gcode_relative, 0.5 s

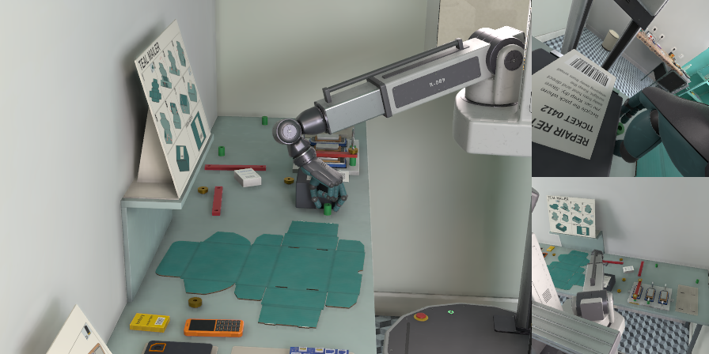R 464 275 27, 0 0 -100, -100 10 0, 34, tips 15 23 122, 24 72 123, 6 72 123, -9 31 79, -18 33 70. Base. Camera 229 2392 941, 17 -91 -37, -98 -19 0

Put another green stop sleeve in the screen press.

G91 G1 X0.0 Y0.0 Z0.0 A0.0 B0.0 C0.0 S18.6
M100 (thumb) -0.2 7.1 0.0
M100 (index) 0.0 -9.4 0.1
M100 (middle) 0.0 -8.7 0.0
